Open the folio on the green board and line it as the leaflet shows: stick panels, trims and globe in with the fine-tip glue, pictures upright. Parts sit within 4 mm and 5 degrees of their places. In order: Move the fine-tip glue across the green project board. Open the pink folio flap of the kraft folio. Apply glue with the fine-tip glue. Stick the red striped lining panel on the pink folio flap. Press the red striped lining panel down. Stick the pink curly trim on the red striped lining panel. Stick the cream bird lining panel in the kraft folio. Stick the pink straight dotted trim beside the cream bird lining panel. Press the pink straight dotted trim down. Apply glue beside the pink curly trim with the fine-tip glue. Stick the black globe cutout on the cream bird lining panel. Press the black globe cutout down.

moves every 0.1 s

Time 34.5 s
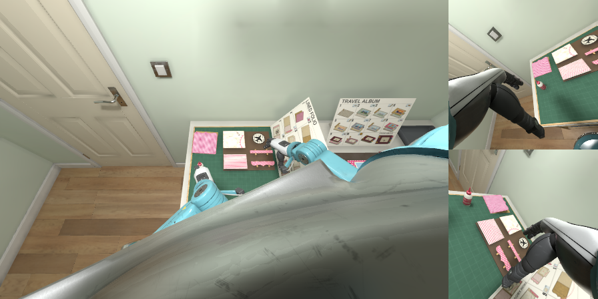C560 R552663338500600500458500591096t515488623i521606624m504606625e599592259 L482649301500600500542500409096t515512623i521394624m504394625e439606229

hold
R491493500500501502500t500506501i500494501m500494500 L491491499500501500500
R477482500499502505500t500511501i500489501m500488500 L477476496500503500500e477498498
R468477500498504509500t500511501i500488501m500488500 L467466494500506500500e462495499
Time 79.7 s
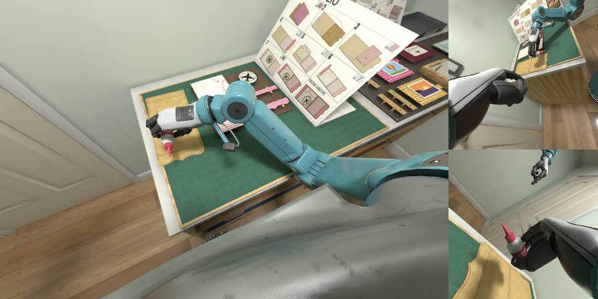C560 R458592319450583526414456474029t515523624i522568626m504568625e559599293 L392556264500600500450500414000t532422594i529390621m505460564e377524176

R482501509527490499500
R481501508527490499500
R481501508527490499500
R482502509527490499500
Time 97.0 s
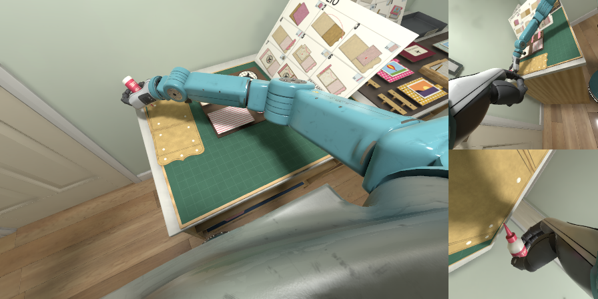C560 R424597367444528578426527438029t515523624i521567625m504568625e534567322 L392556264500600500450500414000t532422594i529390621m505460564e377524175

R519492481474510504500
R519493480473510504500
R520494479473510504500
R521494479473510504500
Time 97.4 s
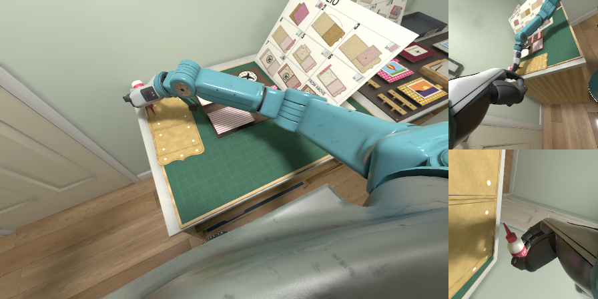C560 R433595358453554570417499445029t515523624i521567625m504568625e543573321 L392556264501600500450500414000t532422594i529390621m505460564e377524175

R522495478473510504500
R522495478473510504500
R523496478473510504500
R523496478473509504500
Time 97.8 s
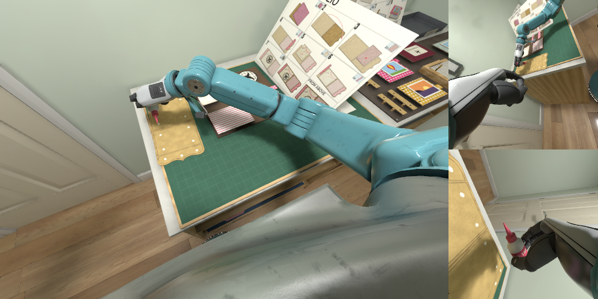C560 R442593348459576551410476463029t515523624i521567625m504568625e551578318 L392556264501600500450500414000t532422594i529390621m505460564e377524175

R523497478473509504500
R524497478473510504500
R524498478473510503500
R524499478473510503500
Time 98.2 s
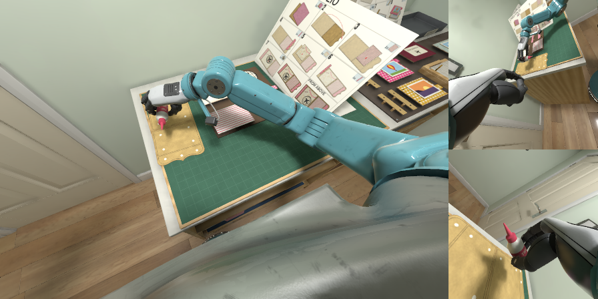C560 R453593338460588524409461489029t515523624i521567625m504568625e559583314 L392556264501600500450500414000t532422594i529390621m505460564e377524175

R524500478473510504500
R524501478473510504500
R524502479473509504500
R524502479473509504500
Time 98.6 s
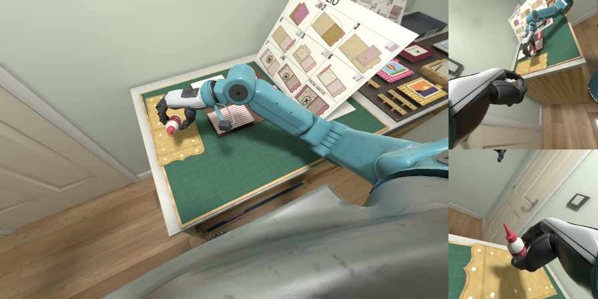C560 R463593328456589494412457519029t515523624i521567625m504568625e569588307 L392556264501600500450500414000t532422594i529390621m505460564e377524175

R524503480473510503500
R523505480473510503500
R522506480473509504500
R522507481474509504500
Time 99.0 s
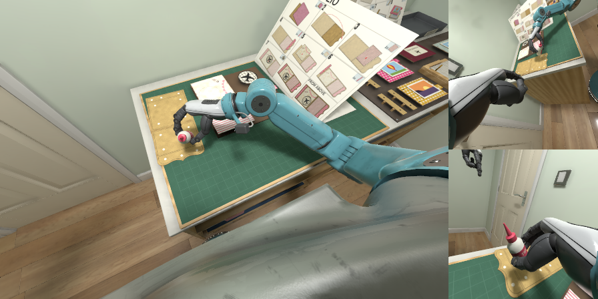C560 R473594318448579467418466547029t515523624i521567625m504568625e580592298 L392556264501600500450500414000t532422594i529390621m505460564e377524175

R521507482474510504500
R520509483473510504500
R519510483473510503500
R518511484473510503500
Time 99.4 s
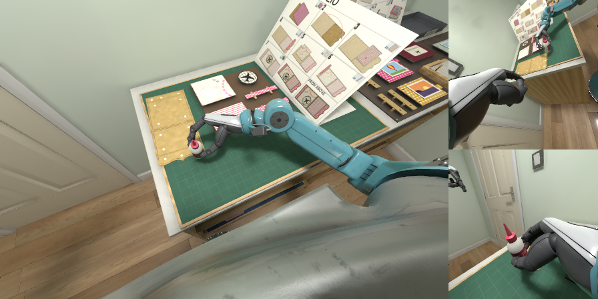C560 R481597310438559448429485568029t515523624i521567625m504568625e590593286 L392556264501600500450500414000t532422594i529390621m505460564e377524175

R517511485477508503500t502508499
R515512486486505502500
R511511489494502501500
R506510494
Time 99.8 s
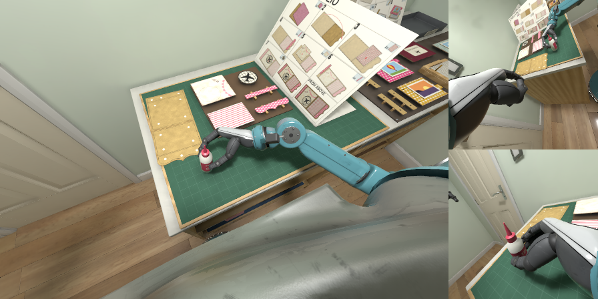C560 R487601304432544442435500576029t516523625i521567625m504567625e597592276 L392556264500600500450500414000t532422594i529390621m505460564e377524176

R502509499
R500507500
R499504500t500505499i500497500m500499500
Rt500501500i500499500m500499500
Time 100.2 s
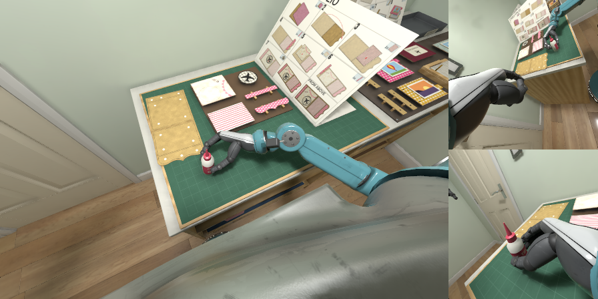C560 R488604303432544441435500576029t516523625i521568625m504568625e597593274 L392556264500600500450500414000t532422594i529390621m505460564e377524175

Rt500499500i500501500m500501500
R500500500t500498500i500501500m500502500
Rt500498500i500502500m500503500
Rt500497500i500503500m500503500
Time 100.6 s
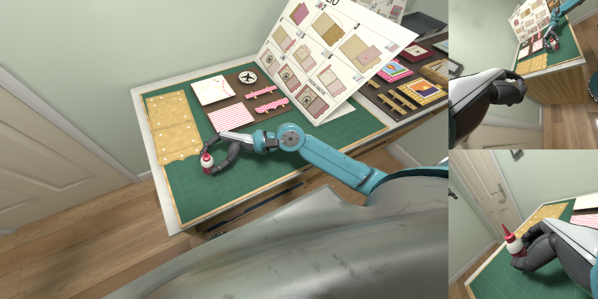C560 R488604303432544441435500576033t516521625i521569625m504570625e597593275 L392556264500600500450500414000t532422594i529390621m505460564e377524176

Rt500494500i500507500m500507500
Rt500495500i500507500
Rt500497500m500505500
hold
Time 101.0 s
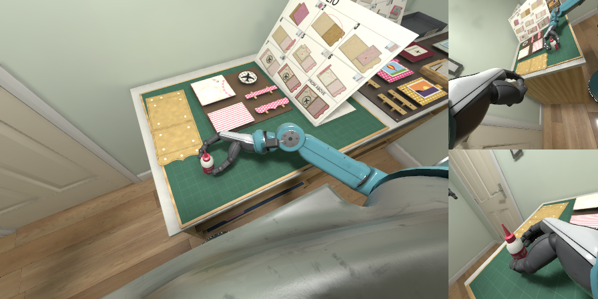C560 R488604303432544441435500576045t515516625i521577625m504577625e597593275 L392556264500600500450500414000t532422594i529390621m505460564e377524176

hold
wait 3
R508495506t500497500i500504500m500504500
R515490513t500491500i500509500m500509500
R518488516t500486500i500514500m500514500
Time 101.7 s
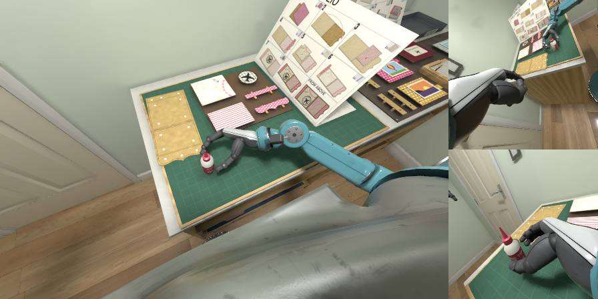C560 R491602306432544441435500576052t515513625i521581626m504581625e600590276 L392556264500600500450500414000t532422594i529390621m505460564e377524176

R517490515t500483500i500517500m500517500
R511494509t500483499i500515500m500518500
Rt500482497i500517497m500518499
Rt500487496i500513496m500514498
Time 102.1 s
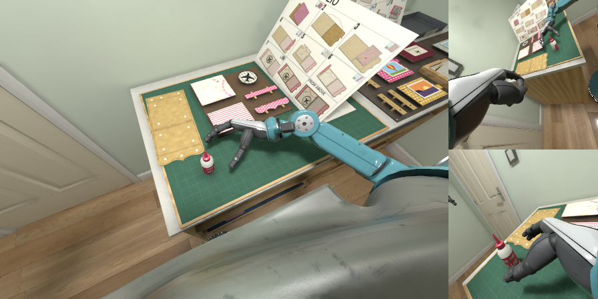C560 R495599310432544441435500576095t515492624i521601625m504602625e602587278 L392556264500600500450500414000t532422594i529390621m505460564e377524175

Rm500508498
Rt500496498
R500498500 L500498500
R500492500e502491502 L500492499e500492500
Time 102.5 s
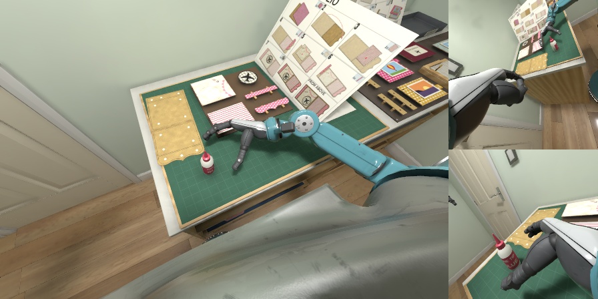C560 R495599310432544441435500576096t515484621i521610622m504610623e602587278 L392556264500600500450500414000t532422594i529390621m505460564e377524176

R500484500e503481503 L500484499e500485499
R500478499e503475503 L501478499e499482500
R500476500e503474502 L501476500e498485502
R500479500e502475501 L499479501e498486503
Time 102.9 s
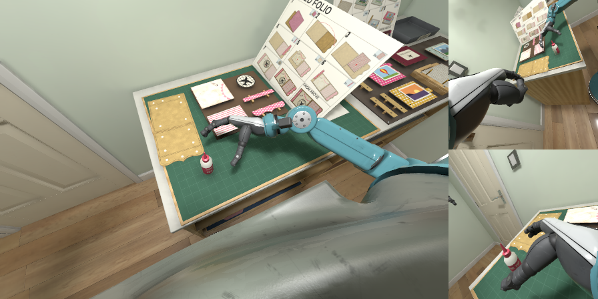C560 R494598313432544441435500576096t515484621i521610622m504610623e602586282 L390555267500600500450500414000t532422594i529390621m505460564e375525179

R500485500e501480500 L499486501e499489502
R500494500e500490500 Le499495502
R500500501e500498501 L500499501
hold
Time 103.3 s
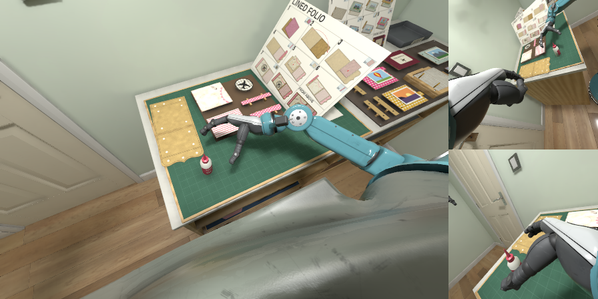C560 R493600315432544441435500576096t515484621i521610622m504610623e602586284 L389557269500600500450500414000t532422594i529390621m505460564e374528181

hold
hold
R502502509503501495500
R503504518507503490500
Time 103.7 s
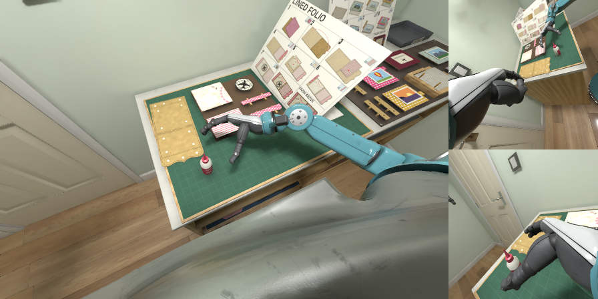C560 R493600316433546442435500576096t515484621i521610622m504610623e602585285 L389556269500600500450500414000t532422594i529390621m505460564e374528181

R504504521509504487500
R503504519510504486500
R503504520510504486500
R503504520510504486500
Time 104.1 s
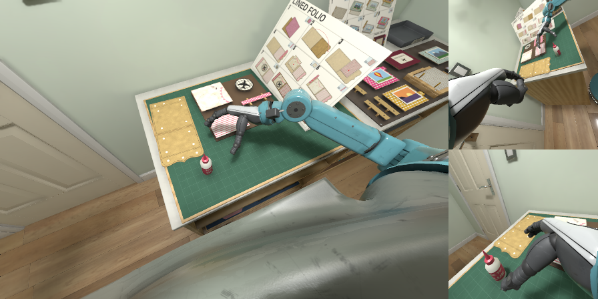C560 R495603325441566454440502580096t515484621i521610622m504610623e601582292 L389556269500600500450500414000t532422594i529390621m505460564e374528181

R504504521510504485500
R503505521511504485500
R503505522511504485500
R503505522510505486500
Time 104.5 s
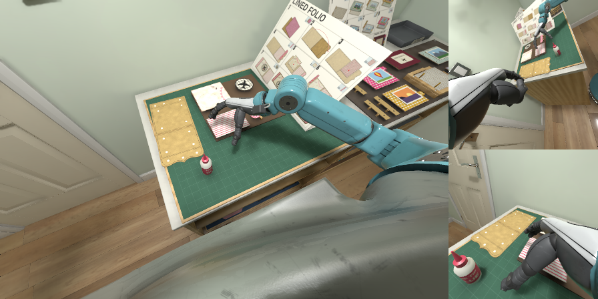C560 R497606335455584469445502584096t515484621i521610622m504610623e597581298 L389556269500600500450500414000t532422594i529390621m505460564e374528181

R503506522510505486500
R503507521511504485500
R502507520511504485500
R502508520510504485500
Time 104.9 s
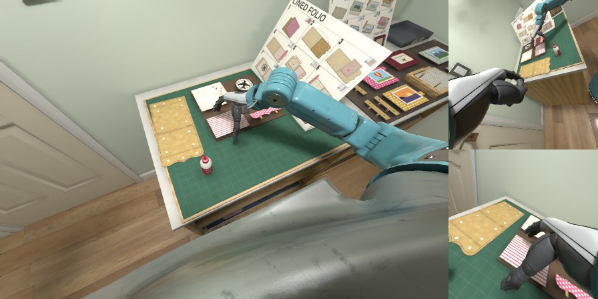C560 R499609345472595485451500587096t515484621i521610622m504610623e590582303 L389556269500600500450500414000t532422594i529390621m505460564e374528181

R502508519510504485500
R502508517510504485500
R502509516510504487500
R502510515508503489500
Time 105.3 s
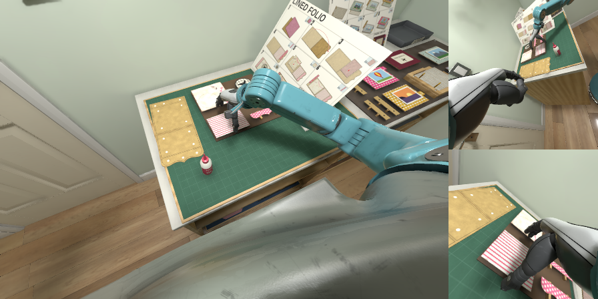C560 R501613353492600500456497590096t515484621i521610622m504610623e583583307 L389556269500600500450500414000t532422594i529390621m505460564e374528181

R501506510505502494500
R500502504
hold
hold
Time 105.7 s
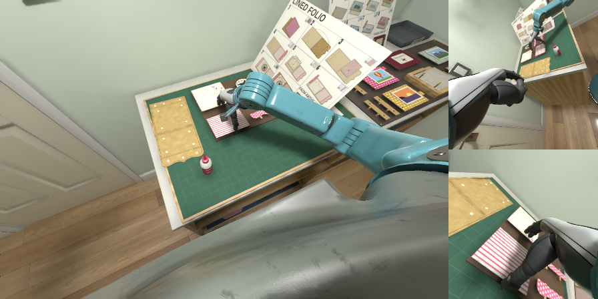C560 R501614356498600504457495590096t515484621i521610622m504610623e581584308 L389556269500600500450500414000t532422594i529390621m505460564e374528181

R500505499
R500510498
R500512498499500499500
R500512498
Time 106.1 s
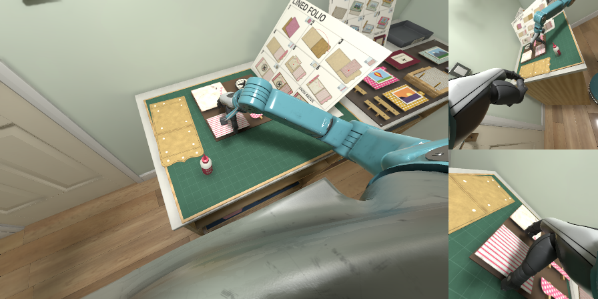C560 R501618355498600504457496590096t515484621i521610622m504610623e581585307 L389556269500600500450500414000t532422594i529390621m505460564e374528181

R500511498
R500509499
R499508500
R500507500
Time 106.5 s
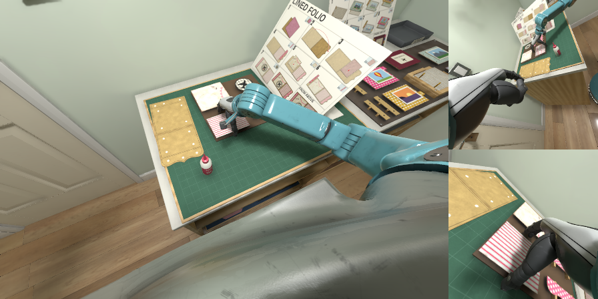C560 R501622354499600503457496590096t515484621i521610622m504610623e581586306 L389556269500600500450500414000t532422594i529390621m505460564e374528181

R500505500
hold
hold
Rt500502502i500498502m500497502
Rt500505503i500495503m500494502
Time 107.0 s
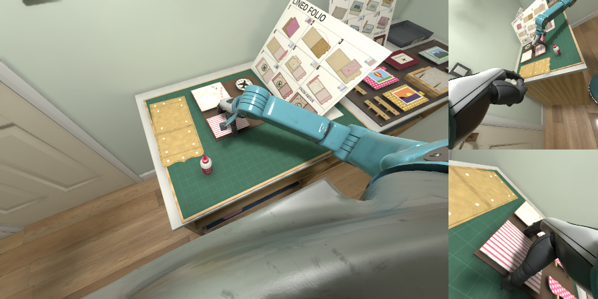C560 R501623355499600503457496590096t515484621i521610622m504610624e581586305 L389556269500600500450500414000t532422594i529390621m505460564e374528181

hold
Rt500507502i500494502m500494500
Ri500495501m500495500
Ri500496500m500495500
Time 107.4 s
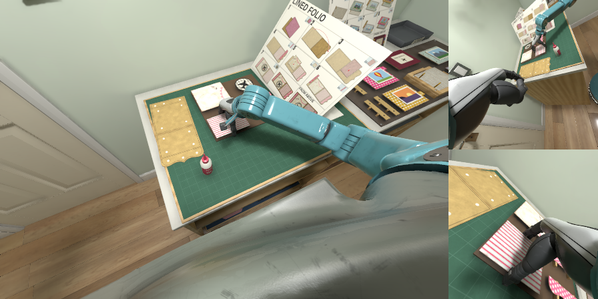C560 R501623355498600504457496590096t515490624i521601626m504602625e581586305 L389556269500600500450500414000t532422594i529390621m505460564e374528181

Rt500496499i500503499m500494500
Rm500495500
Rm500495500
Rt500505501i500505498m500503500
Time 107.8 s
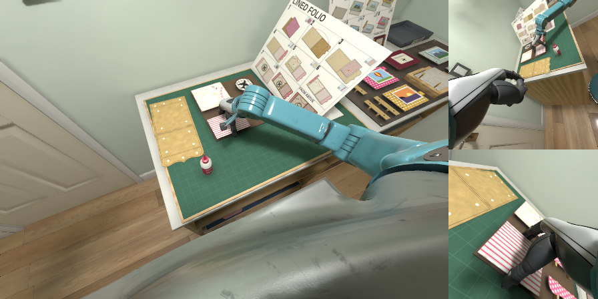C560 R501623355498600504457496590096t515486622i521601626m504597625e581586305 L389556269500600500450500414000t532422594i529390621m505460564e374528181

hold
Rt500505502m500503500
Rt500505501i500501499m500497500
Rt500504501m500497500
hold
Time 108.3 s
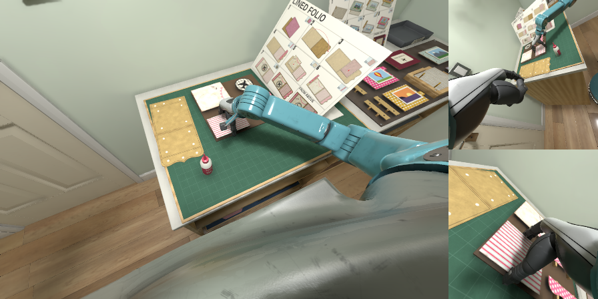C560 R501623355498600504457496590094t515491624i521601626m504600625e581586305 L389556269500600500450500414000t532422594i529390621m505460564e374528181

R500499500
R500496500
R500492500
R500487500
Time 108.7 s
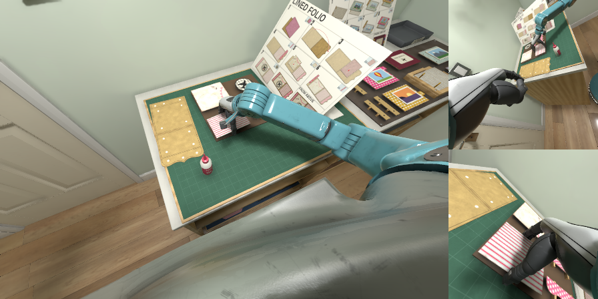C560 R501621354498600503457496590094t515491624i521600626m504599625e581586306 L389556269500600500450500414000t532422594i529390621m505460564e374528181

R500484501
R500489501
R500496500
hold
hold
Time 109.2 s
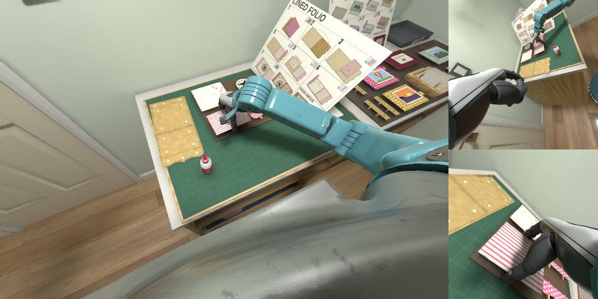C560 R501617355498600504457496590094t515491624i521600626m504599625e580585307 L389556269500600500450500414000t532422594i529390621m505460564e374528181

R486496494500501500500
R471493489
R462493486500502500500
R459496485499502500500e460506506
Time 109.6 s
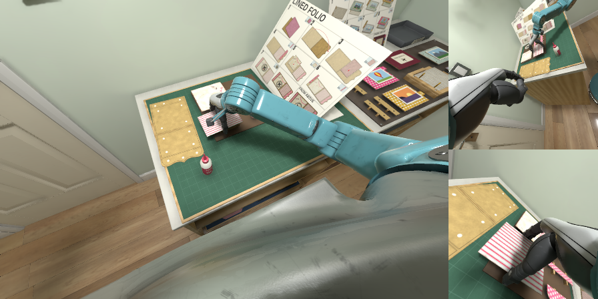C560 R491615351498600503459496591094t515491624i521600626m504599625e570588308 L389556269500600500450500414000t532422594i529390621m505460564e374528181

R458497484499502500500 L500500500
R459499485500502500500
R458502484500503500500
R459505484
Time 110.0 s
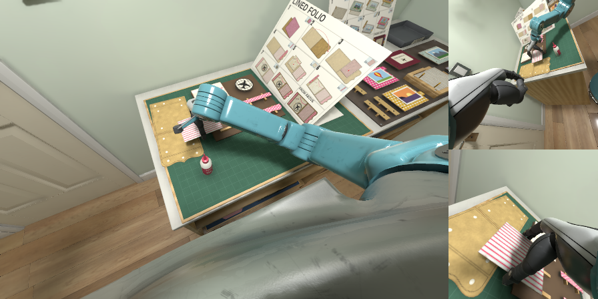C560 R473615344499600503462497593094t515491624i521600626m504599625e552590309 L389557269500600500450500414000t532422594i529390621m505460564e374528181

R460507485499502500500
R464509486499502500500
R470510489500502500500
R477510491e480498495
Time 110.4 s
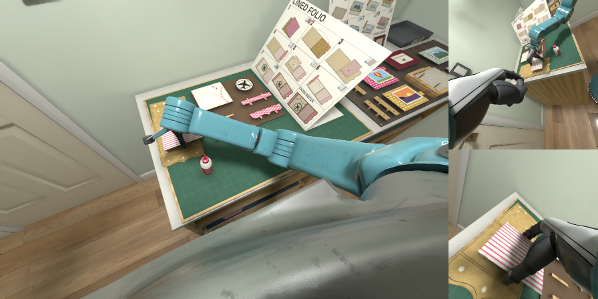C560 R458618338499600502465498594094t515491624i521600626m504599625e538590305 L389557269500600500450500414000t532422594i529390621m505460564e374528181

R487506495
hold
R500501500
hold
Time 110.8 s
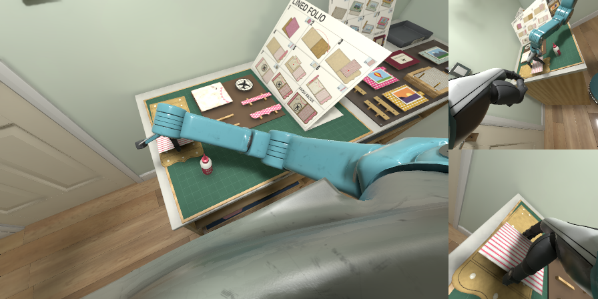C560 R455620337499600502465498594094t515491624i521600626m504599625e535590305 L389557269500600500450500414000t532422594i529390621m505460564e374528181

hold
hold
R502502499499501502500
R503505499498501504500
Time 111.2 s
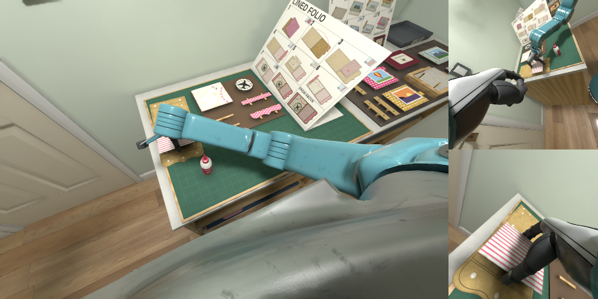C560 R455621337497600501466498594094t515491624i521600626m504599625e536591304 L389557269500600500450500414000t532422594i529390621m505460564e374528181

R503507499498500505500
R502506498498500505500
R501506498499500503500
R500505500t500503501
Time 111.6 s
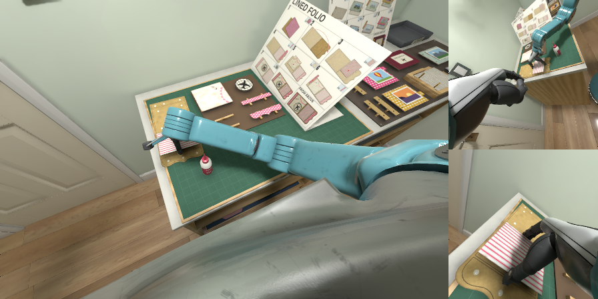C560 R456623336492600499466498594094t515491624i521600626m504599625e539593303 L389557269500600500450500414000t532422594i529390621m505460564e374528181

Rt500501500i500501500m500499500
Rt500499500m500501500
Rt500499500i500502500m500502500
Rt500498500i500502499m500503500
